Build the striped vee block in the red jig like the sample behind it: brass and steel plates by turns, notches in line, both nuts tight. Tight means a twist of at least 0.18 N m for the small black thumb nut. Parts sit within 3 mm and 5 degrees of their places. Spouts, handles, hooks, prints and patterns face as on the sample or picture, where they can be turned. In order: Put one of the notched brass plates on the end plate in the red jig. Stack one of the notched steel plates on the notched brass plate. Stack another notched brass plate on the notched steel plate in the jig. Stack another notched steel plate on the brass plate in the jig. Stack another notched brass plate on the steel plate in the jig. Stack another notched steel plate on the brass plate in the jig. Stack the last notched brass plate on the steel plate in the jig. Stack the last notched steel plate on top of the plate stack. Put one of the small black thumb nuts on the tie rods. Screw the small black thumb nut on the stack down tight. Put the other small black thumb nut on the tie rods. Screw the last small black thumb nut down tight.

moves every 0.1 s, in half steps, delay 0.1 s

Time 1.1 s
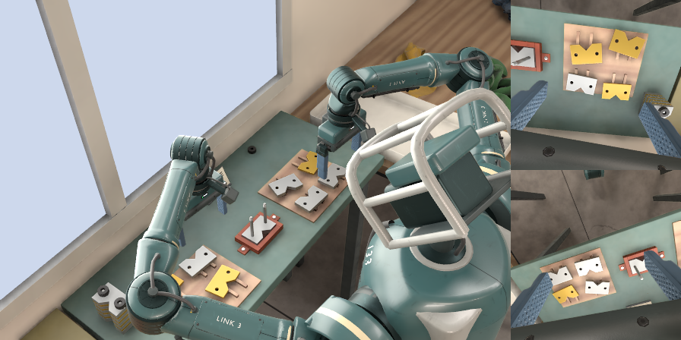C545 R539741493500600500430500428110e609697517 L462749454500600500431500428110e452708380

hold
B502498501
B509492504
B517485509
B525478513
B531472516
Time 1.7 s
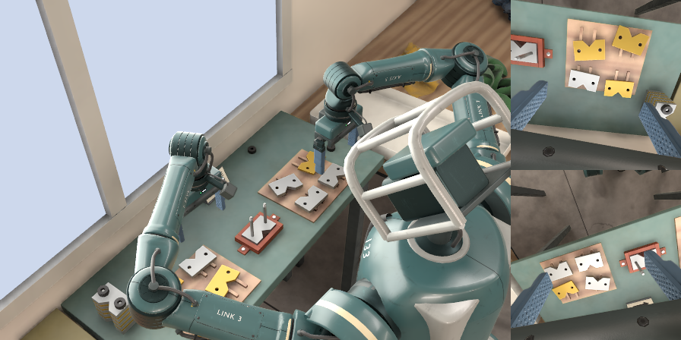C545 R537740498500600500432500427110e607697522 L461749458500600501432501427110e452708384

B536468518
B537468519
B536469519
B532472517
B527476514
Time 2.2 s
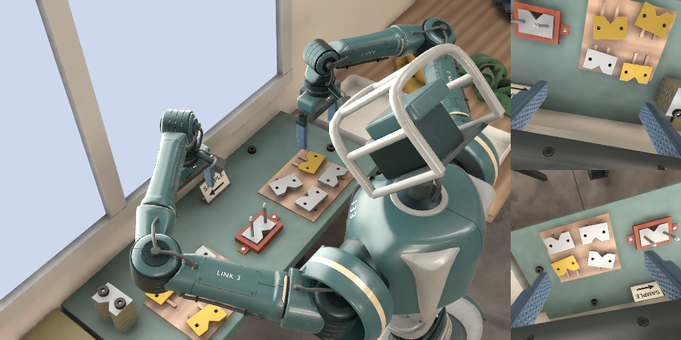C545 R528741521500600500437500422110e596697549 L454749475500600500437500422110e450708400

B520482510
B511490506
hold
hold
hold
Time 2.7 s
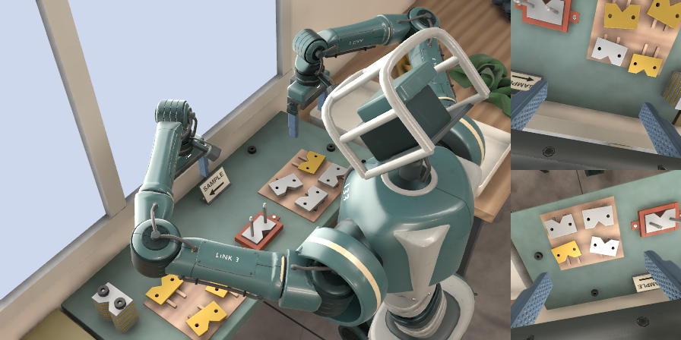C545 R524741529500600500439500421110e590697562 L451749482500600500439500421110e449708408

hold
hold
hold
R497510500500502500485 L503510495500500500479
R494522503500504500500 L508522488500498500500
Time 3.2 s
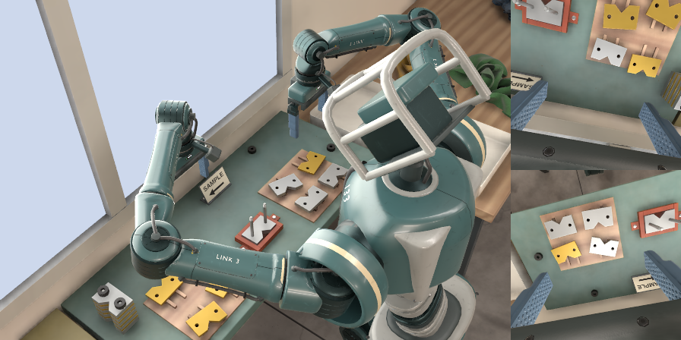C545 R524741529500600500439500421110e590697561 L451749481500600500439500421110e449708408

R490540507500508500500 L515540478500496500500
R484554509500512500500 L521554470500494500500
R482566510500514500500 L525564465500492500500
R480568510500514500500 L525568465500492500500
R480568510500514500500e484520503 L525568462500492500500
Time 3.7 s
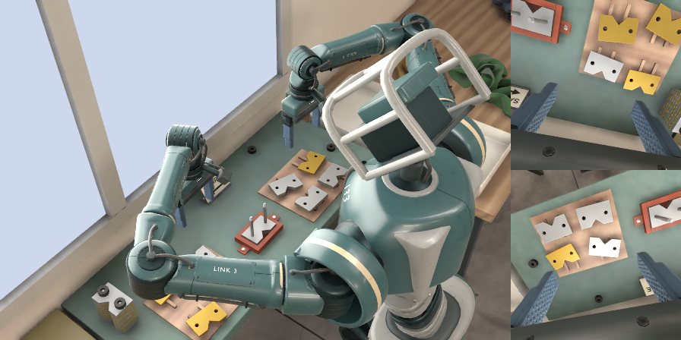C545 R520754531501600500431500427095e588702562 L457762474500600500443500418089e448713401

R480568510500514500500 L525568462500494500500
R481568512501516501500 L525568462500494500500
R481568512501516501500 L526568463499492499500
R481568512500514500500 L526568463499492499500
R480568510500514500500 L526568463500492500500e504522472
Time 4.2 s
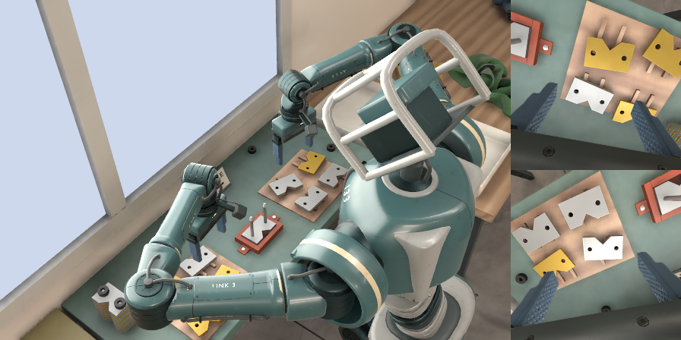C545 R515772534500600500422500437095e583708563 L464780464500600500449500414089e447722392

R480568510500514500500 L522566467500494500500
R481568509501514501500e477522499 L517558474500494500500
R484566509501514501500 L511544485
R485560508500514500500 L505530493500496500500
R491546505499510501500
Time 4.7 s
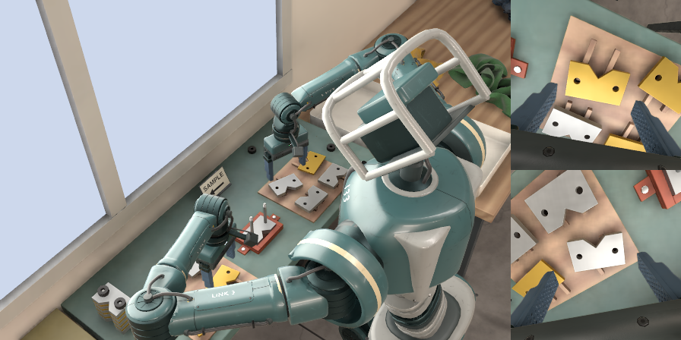C545 R510791536501600500415501448095e577715563 L468795457501600500453500412089e448727386

R497528503499506501500 L500504500
R500512500
hold
R500500500
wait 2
L501504499
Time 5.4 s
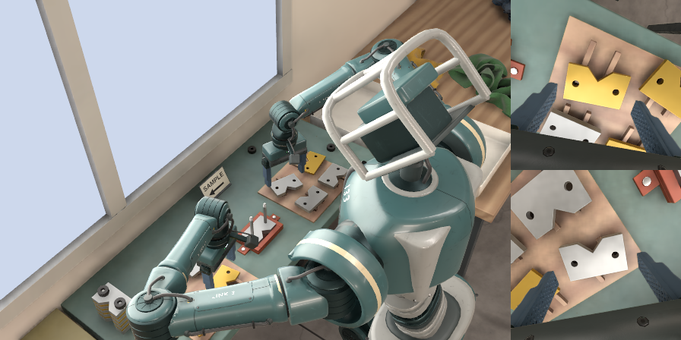C545 R509796537500600499413500451095e576719563 L469796457501600500454500411089e448728386

L501510499
L501518499
L501526499
L501530499
L500528500
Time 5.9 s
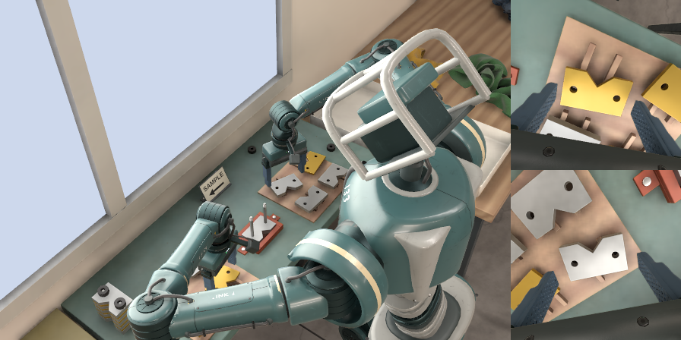C545 R509796537500600499413500451095e576719563 L469801457501600500454500411089e448730386

L499520501
L500512500
L500506500
hold
hold
